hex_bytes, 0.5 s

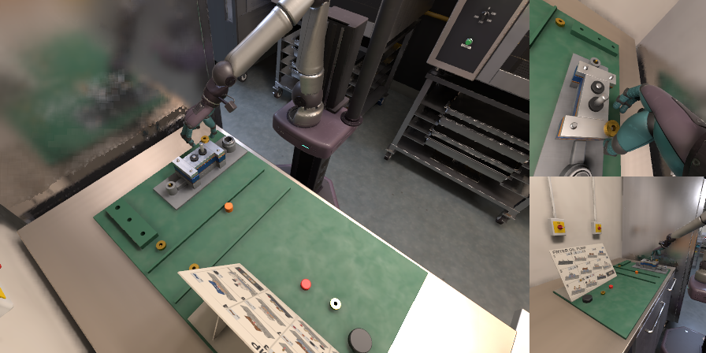R -201 701 693, 0 100 0, -88 0 -47, 55, tips 15 9 122, 24 79 125, 6 79 125, -10 41 66, -21 39 59. Base. Camera 817, 2 79 61, 100 -2 0

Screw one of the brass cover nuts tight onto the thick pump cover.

7F780880380080080079B8368848228008008008008008008008008008008008008007FE804
